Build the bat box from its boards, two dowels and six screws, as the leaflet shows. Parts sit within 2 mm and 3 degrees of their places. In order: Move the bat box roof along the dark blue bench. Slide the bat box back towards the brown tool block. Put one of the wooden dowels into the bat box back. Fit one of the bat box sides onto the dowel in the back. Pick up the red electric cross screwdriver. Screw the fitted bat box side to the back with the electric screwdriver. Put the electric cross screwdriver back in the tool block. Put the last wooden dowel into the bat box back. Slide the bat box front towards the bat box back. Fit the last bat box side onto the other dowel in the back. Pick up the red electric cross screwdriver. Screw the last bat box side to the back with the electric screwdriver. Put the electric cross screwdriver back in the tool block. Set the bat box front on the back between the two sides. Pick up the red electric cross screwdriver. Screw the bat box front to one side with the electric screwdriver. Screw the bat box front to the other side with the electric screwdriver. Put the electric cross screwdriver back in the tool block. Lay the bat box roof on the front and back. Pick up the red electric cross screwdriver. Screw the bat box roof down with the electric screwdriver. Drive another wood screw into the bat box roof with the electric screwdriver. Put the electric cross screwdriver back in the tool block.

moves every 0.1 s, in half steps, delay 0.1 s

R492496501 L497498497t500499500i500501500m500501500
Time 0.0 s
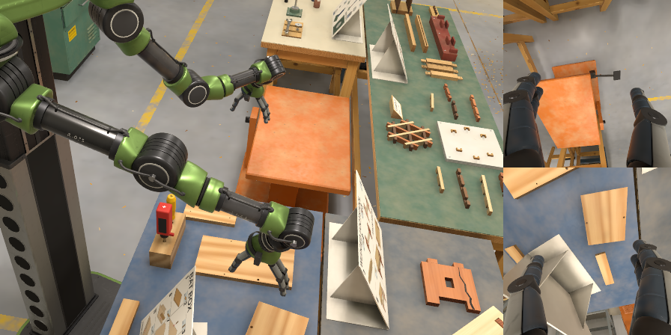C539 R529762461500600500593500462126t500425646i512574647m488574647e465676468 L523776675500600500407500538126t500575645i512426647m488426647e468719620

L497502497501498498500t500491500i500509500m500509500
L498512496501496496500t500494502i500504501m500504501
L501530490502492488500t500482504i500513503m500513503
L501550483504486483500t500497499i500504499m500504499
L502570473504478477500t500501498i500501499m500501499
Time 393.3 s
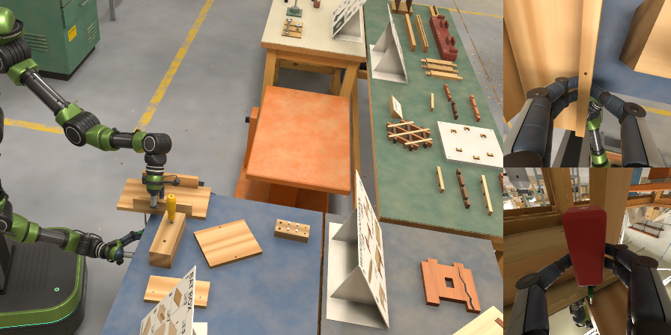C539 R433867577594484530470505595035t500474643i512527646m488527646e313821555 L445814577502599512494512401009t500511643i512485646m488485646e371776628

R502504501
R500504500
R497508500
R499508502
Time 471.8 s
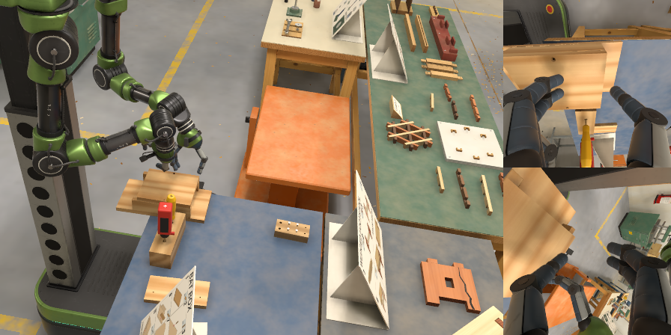C539 R440778599462571560446431547057t500462646i512537646m488537647e371745551 L470792603499598479597496477068t500543646i512458646m488458647e388745676

hold
B499497502
B497488507
B494475514
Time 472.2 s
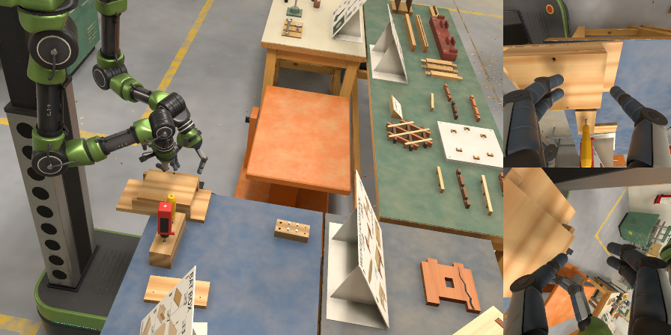C539 R440778598461571559445431547057t500462646i512537646m488537647e371745549 L469792603499598478597496477068t500543646i512458646m488458647e387745674

B491461522
B489450528
B487442533
B486437536
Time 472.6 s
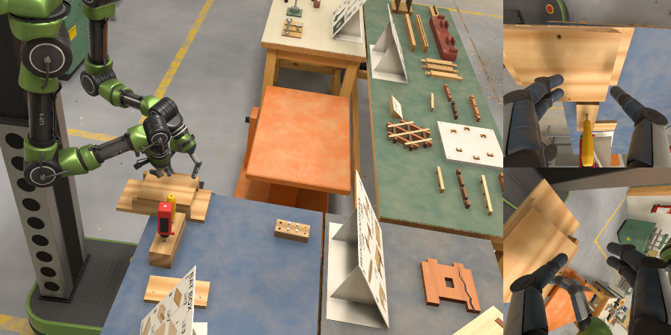C539 R433778584457571556442431543057t500462646i512537646m488537647e368745531 L463792591501598479599496485068t500543646i512458646m488458647e376745657

B486436537
B487439536
B488444532
B489452528
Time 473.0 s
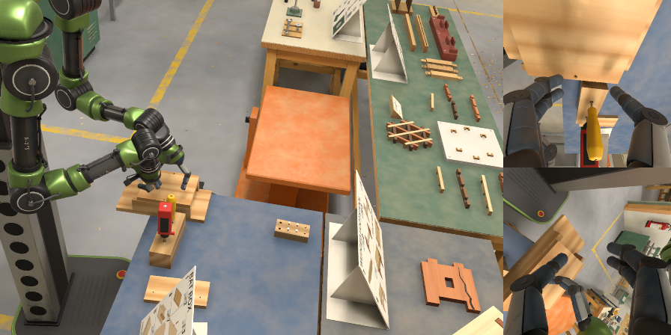C539 R427778566452570552438431536057t500462646i512537646m488537647e369745506 L456792575503598479600496495068t500543646i512458646m488458647e363745632

R502500504 B492463521
B495476514
hold
L501500508
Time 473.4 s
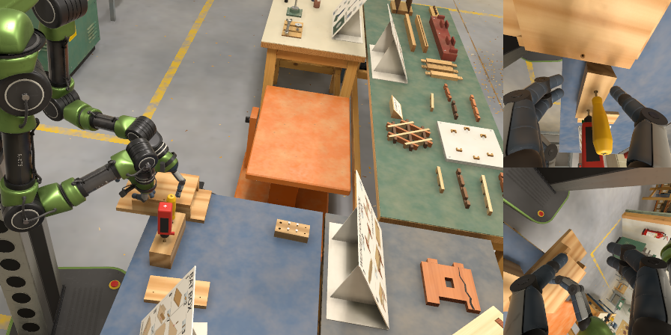C539 R426778557449570550436430533057t500462646i512537646m488537647e370745495 L454792568504598479600496499068t500543646i512458646m488458647e358745621

hold
hold
hold
hold
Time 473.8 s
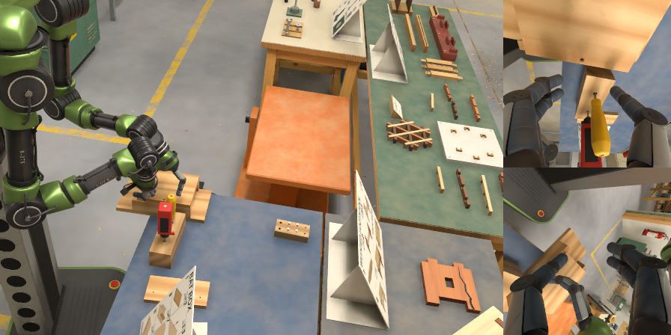C539 R426778559449571549436431534057t500462646i512537646m488537647e370745496 L454792570504598479600496499068t500543646i512458646m488458647e359745622

hold
hold
hold
hold
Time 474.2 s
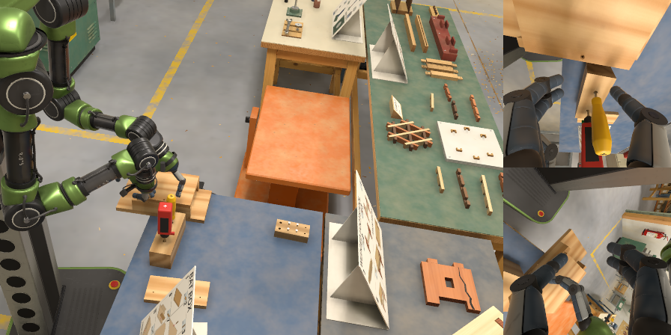C539 R426778558449570550436431534057t500462646i512537646m488537647e370745496 L454792569504598479600496499068t500543646i512458646m488458647e359745621

R497502500498498496500 L498502514500494503500
R497506497496496492500 L500506528503490505500
R498514493494490485500 L499512554505480510500
R499520492491486477500 L500516571507474511500
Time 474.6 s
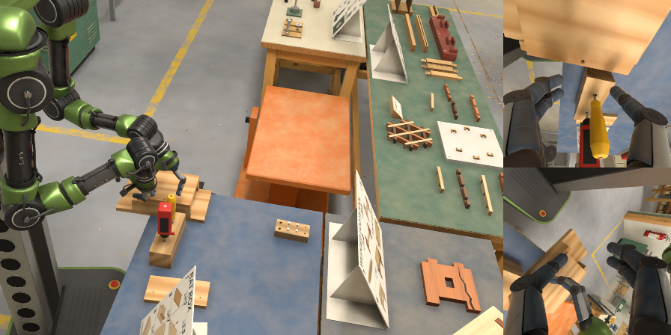C539 R426779558451573547433433533057t500462646i512537646m488537647e369745495 L454793573502598480600499504068t500543646i512458646m488458647e358745621

R498524490487480468500 L500518574508474509500
R501524490485476461500 L499514562506478508500
R502522488485474459500 L500510540505486504500
R505520488487472460500 L499504520
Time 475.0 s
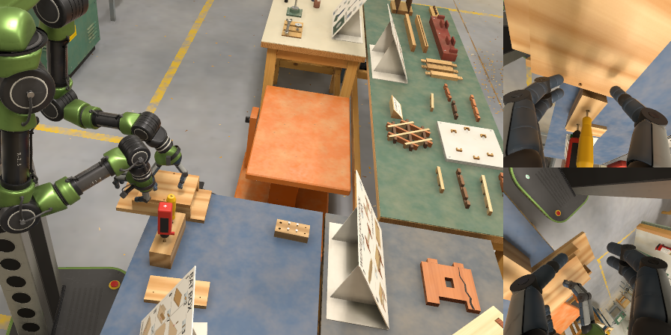C539 R427783556461585536418450528057t500462646i512537646m488537647e366744490 L454796583499599483599503517068t500543646i512458646m488458647e356745620

R506514490487470460500
R508510491487470460500
R509504492487468460500
R509502492487470460500
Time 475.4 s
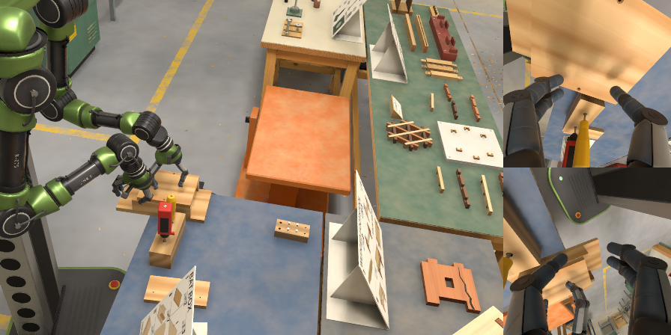C539 R428785554476594524406471516057t500462646i512537646m488537647e364743485 L454796584500599484598503518068t500543646i512458646m488458647e356745620

R511498493487468460500
R512494495490470460500
R515490494490470460500
R516486493490470460500
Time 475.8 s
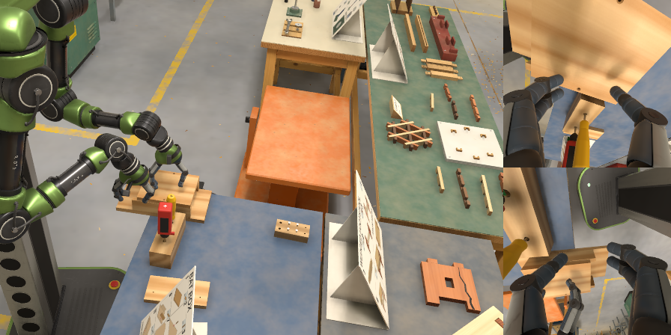C539 R431785553494599515400494501057t500462646i512537646m488537647e363741478 L454796584500599484598503518068t500543646i512458646m488458647e356745620

R518482491491470458500
R519478490491472458500
R519474487492472457500
R521472484491474455500
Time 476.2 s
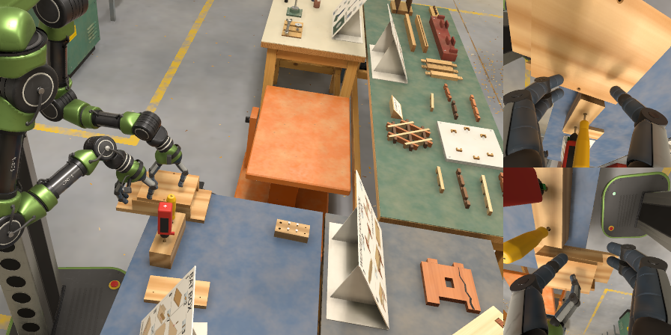C539 R435782551515598510403516484057t500462646i512537646m488537647e362738471 L454796584500599484598503518068t500543646i512458646m488458647e356745620

R521470478491474455500
R522466474491476455500
R522464468491476455500
R521462463489476454500
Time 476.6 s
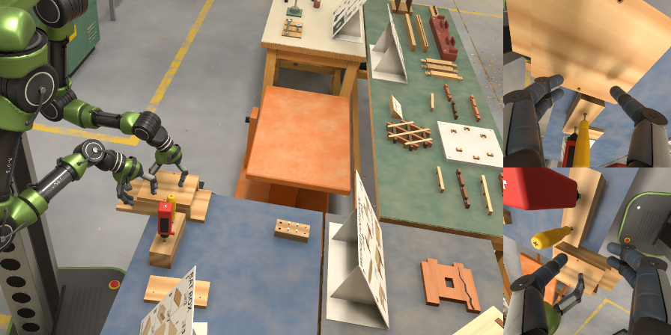C539 R439776547537592509413538470057t500462646i512537646m488537647e360734462 L454796584500599484598503518068t500543646i512458646m488458647e356745620

R518466460485476456500
R515468458481476458500
R514470459478476461500
R511474459475476461500
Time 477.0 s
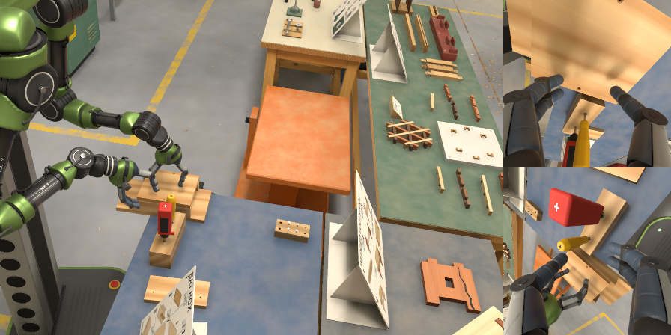C539 R443771540557582508429554455057t500462646i512537646m488537647e355728454 L454796584500599484598503518068t500543646i512458646m488458647e356745620

R505478463473476464500
R503484466469476466500
R499490470466476469500
R499494473465476470500
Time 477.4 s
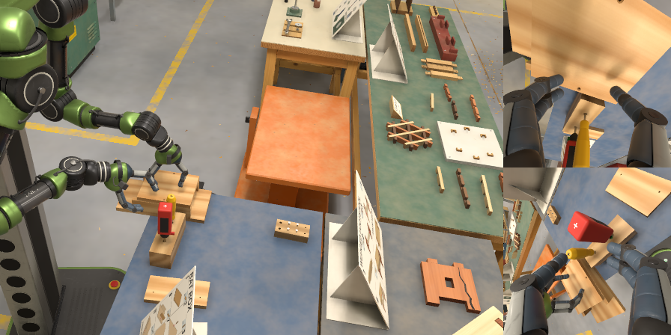C539 R444767534571570504447557437057t500462646i512537646m488537647e350722450 L454796584500599484598503518068t500543646i512458646m488458647e356745620

R498498477464476472500
R496500480462476473500
R494504485461478475500
R495506488461478475500
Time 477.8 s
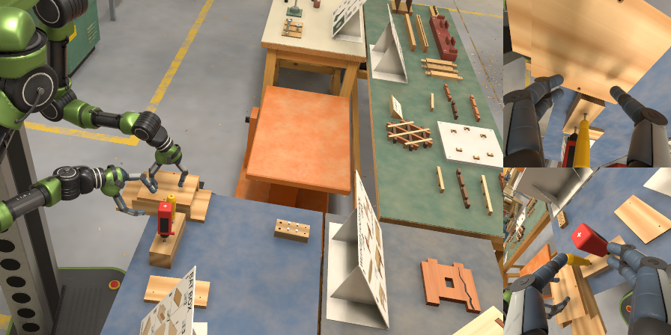C539 R444767531581558501465549420057t500462646i512537646m488537647e346719448 L454796584500599484598503518068t500543646i512458646m488458647e356745620

R494510492460478476500
R494512495460478476500
R494512498458478478500
R493514499458478478500
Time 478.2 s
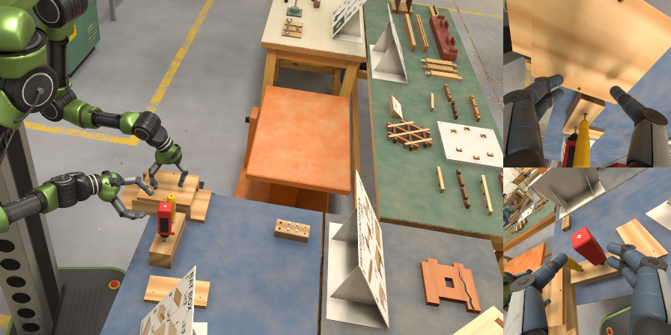C539 R443769529588547499482533407057t500462646i512537646m488537647e345718447 L454796584500599484598503518068t500543646i512458646m488458647e356745620

R493516502458478478500
R492518504460478479500
R492516506463478479500
R494514508467480483500
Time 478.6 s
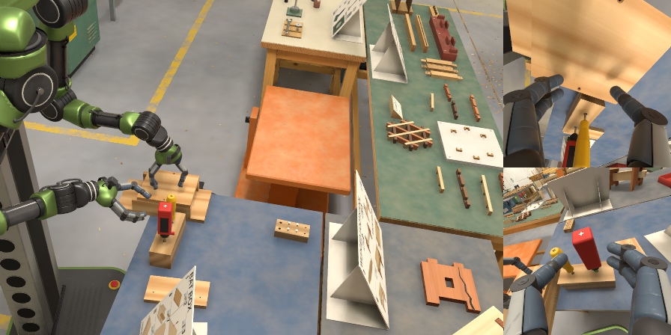C539 R442771530594535501496513401057t500462646i512537646m488537647e344718448 L454796584500599484598503518068t500543646i512458646m488458647e356745620

R495510506475486486500
R496508505482490490500
hold
hold
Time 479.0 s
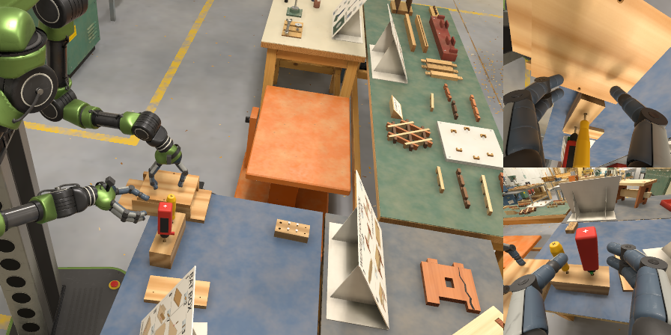C539 R442772530596529504504500400057t500462646i512537646m488537647e344718449 L454796584500599484598503518068t500543646i512458646m488458647e356745620

hold
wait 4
R503502503500502500500
R505510504500504497500
R510522506500510494500
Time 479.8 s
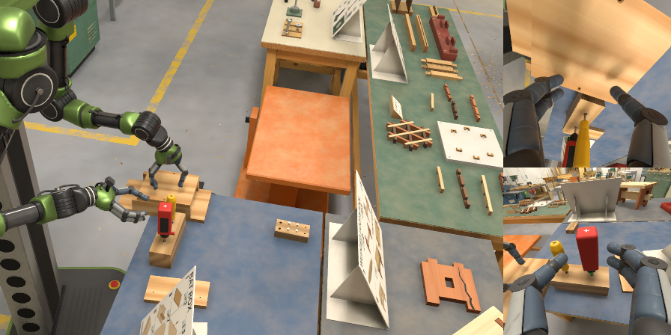C539 R442773530596529503503500400057t500462646i512537646m488537647e345718448 L454796584500599484598503518068t500543646i512458646m488458647e356745620

R515534507498516490500
R522546508498522487500
R528554508496524486500
R535552506498522487500
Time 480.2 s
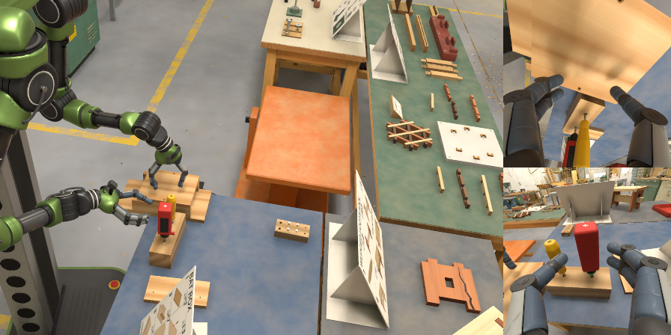C539 R445779531597523494494500400057t500462646i512537646m488537647e360725448 L454796584500599484598503518068t500543646i512458646m488458647e356745620

R539542504499518489500
R543530502501512493500
R544520498501508496500
R541512495
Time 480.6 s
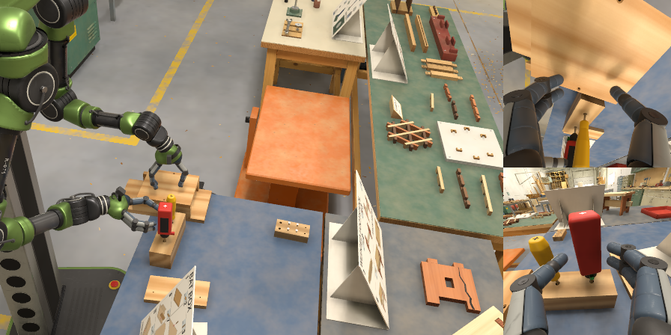C539 R452785532597517486485500401057t500462646i512537646m488537647e357731459 L454796584500599484598503518068t500543646i512458646m488458647e356745620

R534508494
R524506497
R513504498
hold
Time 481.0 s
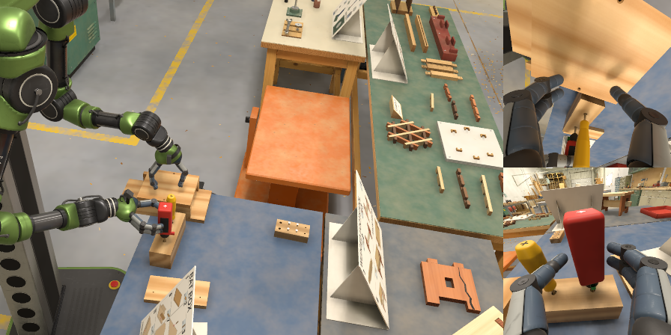C539 R457786531597517485484500401057t500462646i512537646m488537647e352733466 L454796584500599484598503518068t500543646i512458646m488458647e356745620

hold
R500498500
hold
hold
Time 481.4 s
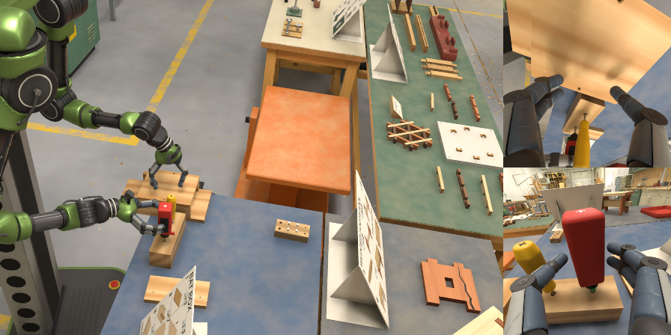C539 R457786531597517485484500401057t500462646i512537646m488537647e351733466 L454796584500599484598503518068t500543646i512458646m488458647e356745620

hold
Rt500505500i500495500m500495500
hold
Rt500505500i500495500m500495500
Rt500505500i500495500m500495500
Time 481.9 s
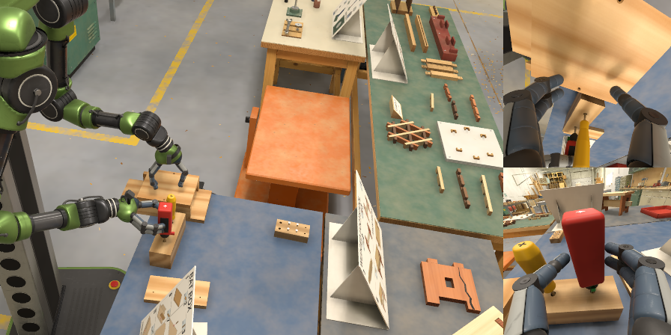C539 R457786531597517485484500401049t500467646i512533646m488533647e351733466 L454796584500599484598503518068t500543646i512458646m488458647e356745620

Rt500506500i500495500m500495500
Rt500506500i500495500m500495500
Rt500506500i500495500m500495500
Rt500501500i500499500m500499500
Rt500514495i500490497m500489497
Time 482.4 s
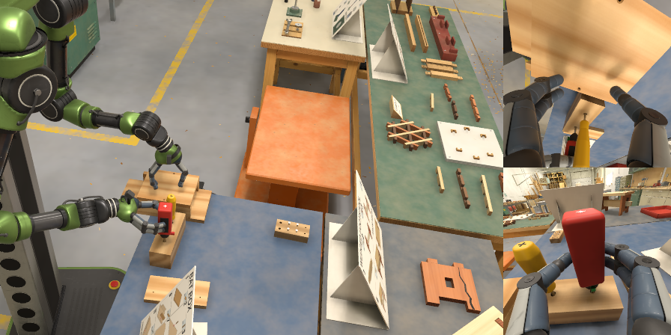C539 R457786531597517485484500401040t500471646i512528647m488529647e351733466 L454796584500599484598503518068t500543646i512458646m488458647e356745620

R500500500t500527489i500480494m500479494
Rt500536482i500472490m500471489
Rt500534483
Rt500533484i500471490m500470489
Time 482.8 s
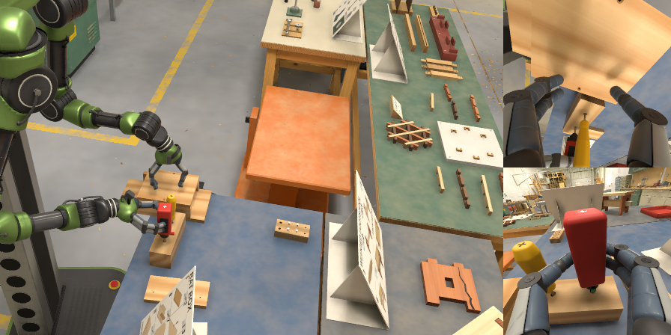C539 R457786531597517485484500401036t500475644i512527646m488528646e351733466 L454796584500599484598503518068t500543646i512458646m488458647e356745620

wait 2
R499494502 L508482499495496496500
R499486502 L520460498489492491500
R499472502 L537430497482488484500
R500456500 L546410495476484479500
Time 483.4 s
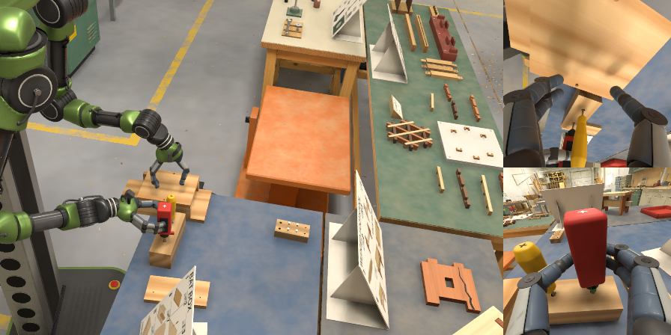C539 R457785531597518485484500401036t500475644i512527646m488528646e351732466 L457791584504598479598500521068t500543646i512458646m488458647e356745619

R500438500498500499500 L548410493476484479500
R500424500 L538424495480486483500
R502416501500500500500 L524452497488492490500
R507412504503502500500
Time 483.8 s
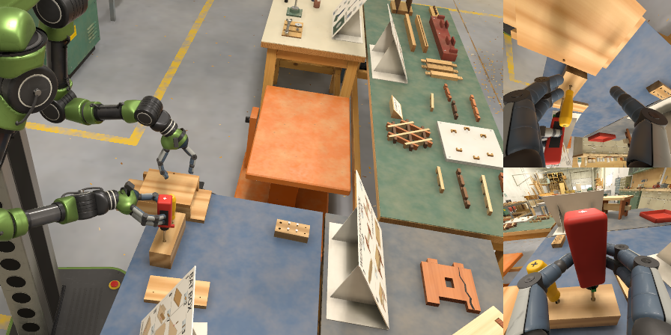C539 R457774531597517485484500401036t500475644i512527646m488528646e348730463 L464778583516594469595494529068t500543646i512458646m488458647e357745618

R523414509510506498500
R540418515517510496500
R562424523528514495500
R578432532536516494500
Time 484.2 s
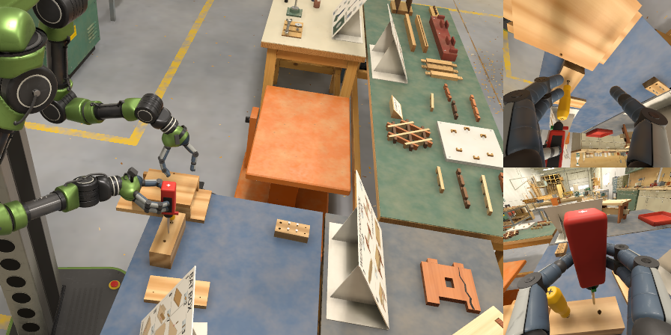C539 R463761532597518482480508402036t500475644i512527646m488528646e347731466 L465777582517593468595493530068t500543646i512458646m488458647e358745618

R586438541542514497500
R586446550547512498500
R581452559548508502500
R577458567550504503500
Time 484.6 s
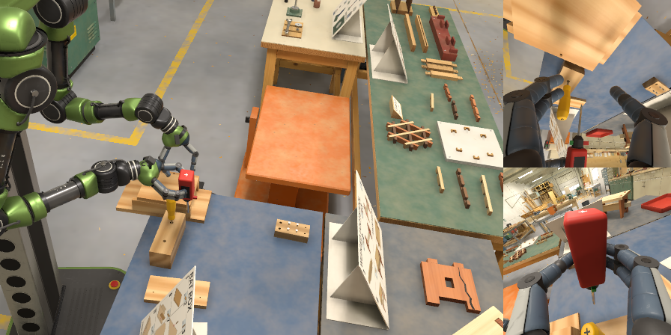C539 R477752540595522479473532409036t500475644i512527646m488528646e355739477 L465777583517593468595493530068t500543646i512458646m488458647e358745618

R574460573550502503500
R573458578551502504500
R570452575550502506500
R565446568550504506500
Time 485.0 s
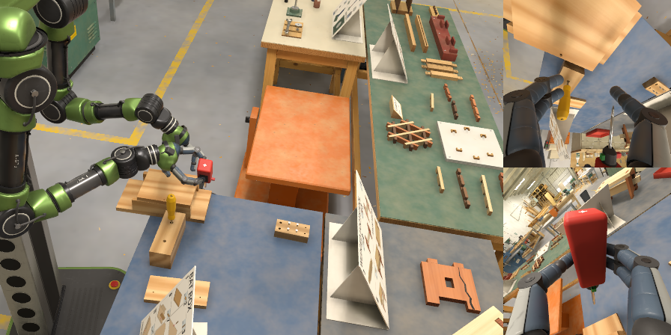C539 R489746552594530485470555422036t500475644i512527646m488528646e368744489 L465777583516593468595493530068t500543646i512458646m488458647e358745618

R553444555546504505500
R540448542540504502500
R525458526530502502500t500532486i500471489
R514470514520502501500
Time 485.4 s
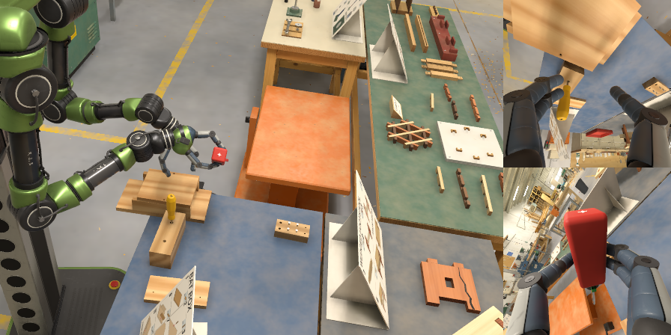C539 R497739560593535491467571438036t500475644i512527646m488528646e377746497 L465777583516593468595493530068t500543646i512458646m488458647e358745618

R505482507513502500500
hold
R499494502503500500500
hold
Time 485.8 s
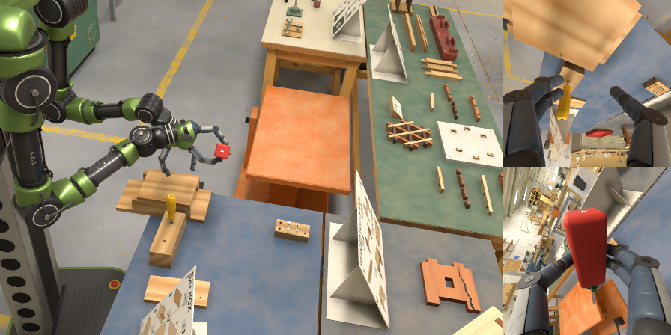C539 R498737561593536492466574442036t500475644i512527646m488528646e378746498 L465777583516593468595493530068t500543646i512458646m488458647e357745618

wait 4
R496498499
hold
hold
R496502499 L498504499
R496514499e500518500 L498516499e500518500
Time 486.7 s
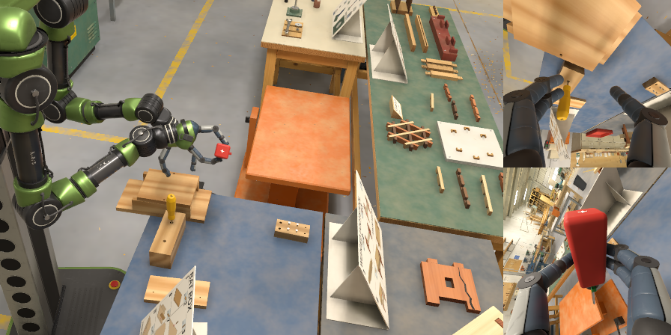C539 R498736561593536492466574442036t500475644i512527646m488528646e378746498 L465777583516593468595493530068t500543646i512458646m488458647e358745618

R496534499e500536500 L497534500e500536500
R497552500e500552500 L497552500e500552500
R498562499e500556500 L497562500e498556499
R498562499e500556500 L500564500e500556500
